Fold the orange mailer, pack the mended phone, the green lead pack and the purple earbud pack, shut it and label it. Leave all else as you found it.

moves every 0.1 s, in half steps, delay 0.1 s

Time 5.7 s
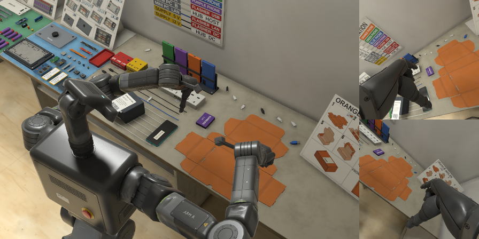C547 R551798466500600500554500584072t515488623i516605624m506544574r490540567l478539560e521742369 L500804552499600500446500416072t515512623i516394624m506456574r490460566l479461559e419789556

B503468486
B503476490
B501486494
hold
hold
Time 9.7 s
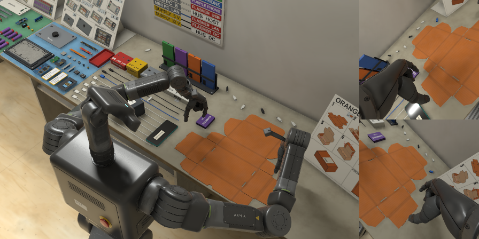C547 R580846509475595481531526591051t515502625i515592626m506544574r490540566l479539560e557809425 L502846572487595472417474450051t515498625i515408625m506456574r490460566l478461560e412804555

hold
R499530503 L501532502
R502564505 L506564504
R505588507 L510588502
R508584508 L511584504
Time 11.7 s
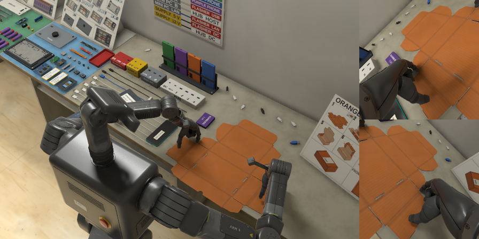C547 R566875500476596483532524592052t515502625i515593625m506544574r490540566l479539560e549821410 L493875559489596473417476450052t515498625i515406625m506456574r490460566l478461560e400819549

R440504454 L442506453
R460502468 L460504468
R480502485 L479504483
hold
Ri500498500
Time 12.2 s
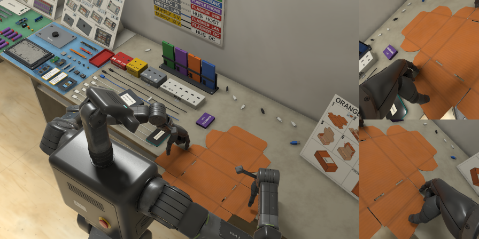C547 R556875491476596483532524592051t515502625i516591625m506544574r490540566l479539560e549819400 L483875551489596473417476450051t515498625i516409626m506456574r490460566l478461560e389820549

hold
R486488502498498501500 L494490507i500502500
R468460512499494498500 L495464524
R447448523505488491500i500500501 L496450535495504498500
R428462525510478483500i500502500 L493456529488508492500i500498500
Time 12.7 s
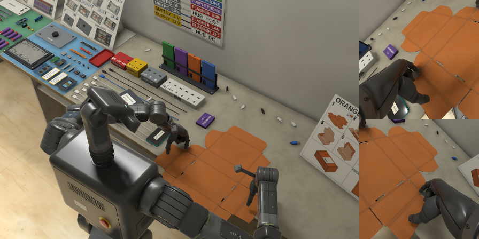C547 R554872492476595482531525592050t515502625i516590625m506544574r490540566l479539560e549819401 L483872553487595472417474450050t515498625i516411626m506456574r490460566l478461560e389819550

R416490522513472479500 L489474516482510488500
R413498521514470476500 L490480511479512487500i500497500
R414504523516470476500 L489484509478512486500
R412508523516472478500 L491486508478512484500
R406518526514472478500 L491484508478512484500
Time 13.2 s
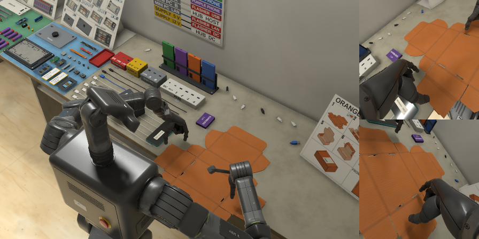C547 R535868499497599489512511599051t515502625i516591625m506544574r490540566l479539560e547823403 L481865557493591460411476461051t515498625i516409626m506456574r490460566l478461560e386816551

R401528533514474478500 L491484510478512484500
R417536530512480482500 L490484511478514486500
R454542516 L491486510478514486500
R489536500511498500500i499500500 L492484508478512486500
R501520493522498506500 L494486507476512486500
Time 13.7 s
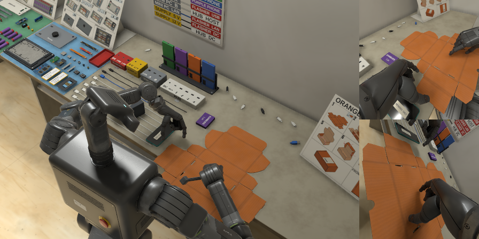C547 R516876506514599500495500600051t515502625i516592625m506544574r490540566l479539560e538833408 L479861559499582443405482476051t515498625i516408626m506456574r490460566l478461560e386817551

R503512488533496510500i500501500 L492486508476512486500
R505512487536494513500t500502500 L493486510478514486500
R505512487535490511500 L493488510478512486500
R506514489537488510500i501501500 L496488511478512486500
R505516491536486508500t501502500 L494488511476512486500
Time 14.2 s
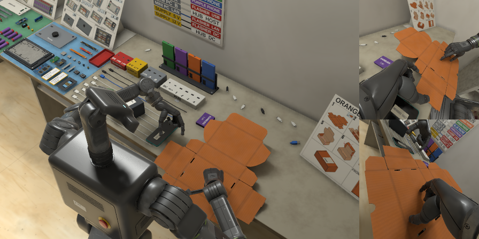C547 R516876505507596526491475596052t514501624i514592625m506544574r490540566l479539560e537831395 L478857561502570428401491489051t515498625i516408626m506456574r490460566l478461560e390818550

R505518491536484508500 L496486511478514486500
R507518495534480507500t501503501 L513490499477514493500
R507520497534478507500t502504501 L545494478474516505500
R508520499526482504500 L571496458474516516500
R510518502514490502500 L580494449480516520500
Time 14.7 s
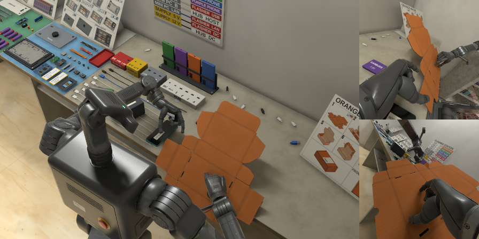C547 R515875504495584554480447582053t515500624i515592625m506544574r490540566l479539560e539825386 L479854560497554416400498502051t515498625i516408626m506456574r490460566l478461560e403818550

Rt499504501 L575492447488516518500
Rt497504501 L570490445495516513500
R505514511497508497500i500497501 L555492456501510508500
R502514514487518490500t495504500i500496501 L530500478508500499500e499502498
R501514517480526485500t495502500i499496501 L509508500512492493500
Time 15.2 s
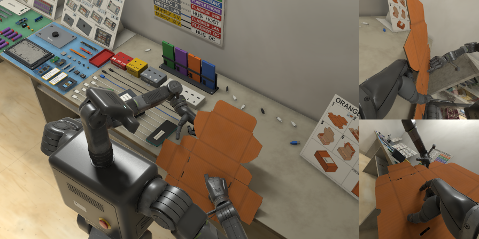C547 R515876503492581558477442578052t519502625i516594625m506544574r490540566l479539560e540824386 L497851546480544413402485515051t515498625i516408626m506456574r490460566l478461560e426813545

R501516517478528479500t496505500i499492501m500500499r500500499l500500499 L501516508513490490500
R505518515474526476500t497510501i500488501m500500497r500500497l501500497 L502518505514490492500
R508520514472524475500t497512501i500488501 L503520503514490492500
R510520513470522476500m500500497r500500497 L503520501512490493500i501504501
R511522510465516476500i500490500m500500497r500500497l501500498 L500522500512490493500
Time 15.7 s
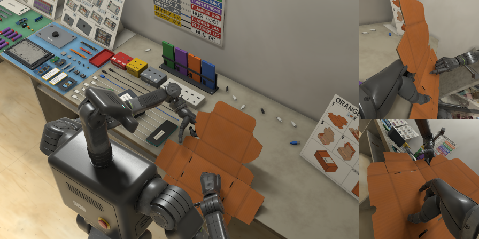C547 R514876505517588544486458590051t518502625i515591626m506544572r490540563l479539557e523837386 L498855546489555417401490506052t515498625i514405625m506456574r490460566l478461560e417817546

R513522510463510475500t498509500m500500497l500500498 L498524496512490493500i502505501
R515524509462504473500 L498524495512492493500
R516524506462500473500t498505500i500493501m500500497r500500497l500500498 L497524493512492493500i503507501
R517524504463496470500t497503500i501495501l500501498 L496526491513492494500i503507500m500501501
R519526503463492470500t498500500i501497501r500501498 L495526489513490494500i503508500
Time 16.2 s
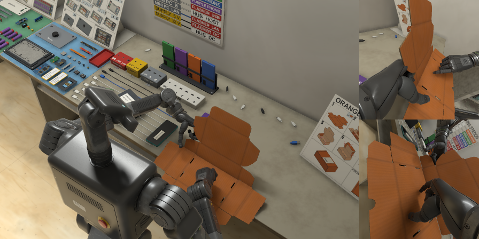C547 R515876506537590521485484598045t518507625i514590625m506544568r490540560l479539555e520844398 L498861546500564423400496497053t515498625i514405625m506456574r490460566l478461560e409822545

R518526501464490472500t498498500i501498501m501500500r500502500l500501500 L494526487513490494500
R516526497472490471500t499497500m500500502r500501502l500500502 L492516486513496494500i503508501
R513524494485490467500i501498500m500500503r500500503l501500503 L487506481512504497500m500499499
R509526492497490464500t500496499i503501500m500500507r500499505l500499505 L484502479511508500500
R511526491501490462500i504501500m500500506r500499505l500500503 L484504479509510500500
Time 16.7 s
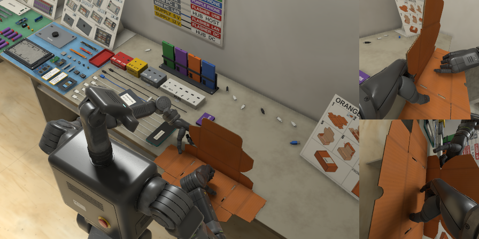C547 R516877507558581510475506597047t515505625i512591625m506544568r490541560l478540555e521845407 L497866543506572431400500491051t515498625i516408625m506457575r490460566l478461560e401826544

R512524493500492470500i505500501r500499504l500500502 L486504484507510501500
R511520495r500500502l500500502 L492504491i500506501
Ri506498501l500500501 Li500505501
Ri507498501
Ri507498502l501499501 Li500505501
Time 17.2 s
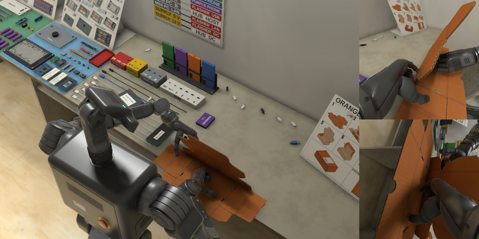C547 R517877507571568518470506595051t515502624i512593624m506544574r490540566l478540559e520845404 L494866540503575434400500496051t515498625i516409625m506456574r490460566l478461560e398826544

R512518497489502500500i508497502 L502504504t500499500i500503501
R514516496485494511500i508497502 L509506525498504501500t500493500i499501500
R519516498481484521500i509497502 L515508548498506501500t500489500i499499500
R521516497478478529500 L510516561502506499500t500490500i499499500
R519518498476476530500i510497501 L497524558509504496500t499500500i500504500
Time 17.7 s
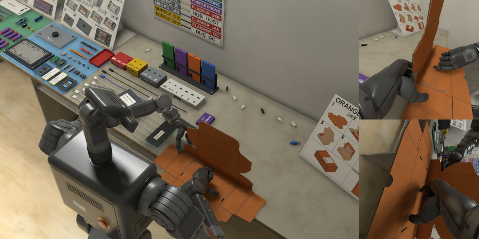C547 R518877507564574521462507592051t515502624i512592625m506544574r490540566l479539560e524843404 L496867546501575434400501499044t515491625i515407625m506456574r490460566l478461560e403825544

R517520499475476528500i510498501 L487524550518500492500t500499500i501510501m500500499r500500498l501500499e491492508
R517520499474474525500i511498501 L484518542526496489500t500496500i501512500m500500497r500500497l501500498
R517522499471472524500 L482514534528492490500t501493500i501510500l501500497
R515522500471470524500i511499501 L486512528528490490500t500491499i500510499m500500497r500499497
R514524498471470524500 L492506517t500488498i500511498m500500498l500499498
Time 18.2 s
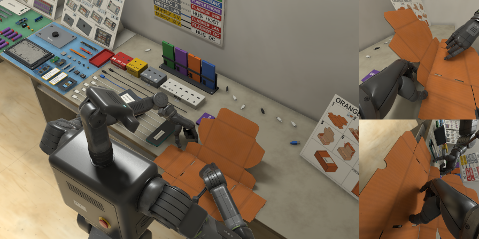C547 R521876509540589523440506580050t515502624i514590625m506544574r490540566l479539560e540831406 L493873557508585448400508497032t515485625i516420626m506456571r490460563l479461557e401823546

R513526499474470525500i511500501 L499502507507496497500t500488498i500513498m500500498r500499498l500499498
R511530495479470527500 Lt500506500i500496500m500500504r500501503l500500502
R508532494485472526500 L497498499502500499500l500500502
R502530490488482516500 L484486488507508501500m500501504
R503530492492492506500i508499501 L470476476516514502500m500500502r500500502l500500502
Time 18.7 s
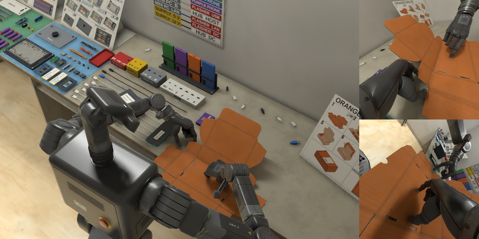C547 R523877511514597521423497564052t513501624i521592626m506544574r490540566l479539560e548823411 L492873559511588454401511496029t515484624i515423625m506456573r490460565l478460558e397824545

Rt502502501 L469478470524520494500i500499500
R503532492i505499501 L476486469527522486500
R502532490i503499501 L486492469529522481500i500501501l501501501
Ri502499500 L494494472530522483500
Ri501499500 L501494471530522484500i500502501
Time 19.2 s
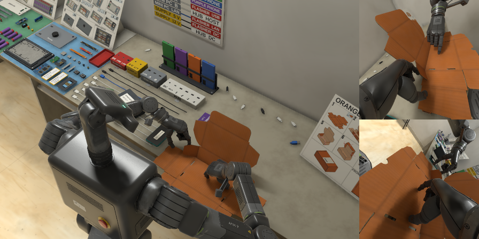C547 R523876511513597520423497563052t515501624i522592627m506544574r490540566l479539560e549822413 L486869552514595473403519515033t515486624i515419625m506456575r490460566l479461560e386824545

Rt501503501i500499500 L503494472533522485500
L509494472534524487500i500502500
Rt502503501i500499500 L517494475534524492500
Ri500499500 L524494476534524494500
R504532494496498502500t503503501i499498500 L529494476535522495500i501500499
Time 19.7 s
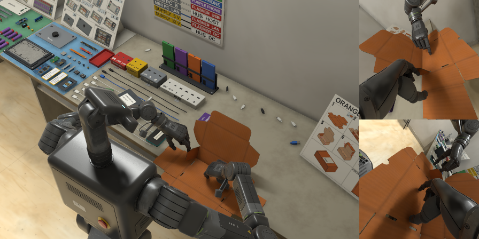C547 R523877511514597520422498563052t513501624i519592626m506544574r490540566l479539560e549822413 L488868546521598497411521540032t515486624i515422626m506456575r490460566l479461560e382825544

Rt504503501 L543496474535522500500
Ri499498500 L559500476534520503500i501499499
Ri498499500 L574514485527514508500i500498500
Rt506504500 L575524496518508512500
Ri497499500 L554520503510502509500i500497500
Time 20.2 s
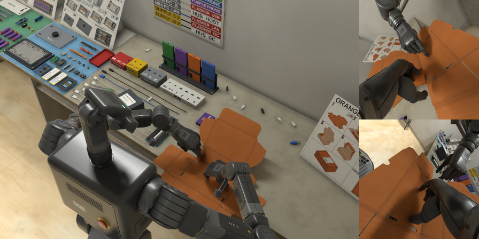C547 R523877510514597520422499562052t512501624i517592625m506544574r490540566l479539560e549822413 L501869541521596520418506557032t515486624i515422625m506456575r490460566l479461560e393825545

L519504505502500504500
R507530495t507505501i497498500 L478482510487498499500i500497500
Rt508504501 L452464515474494496500
Ri499497501 L443458529468490497500i499499501
L445460535466488497500i499500501
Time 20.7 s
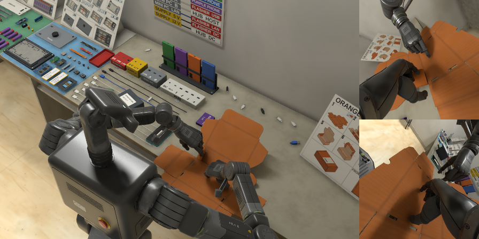C547 R523877510515597519421500562052t513501624i514592625m506544574r490540566l479539560e549822413 L499866543520597513417509555033t515486624i515419625m506456575r490460566l479461560e397824546

Rt509505502 L450460511469484490500i500501500e429492503
Ri501497500 L447466473474480481500i500502500
Rt510505501 L446486441476476476500
L448508422476476476500
L452524412475476474500
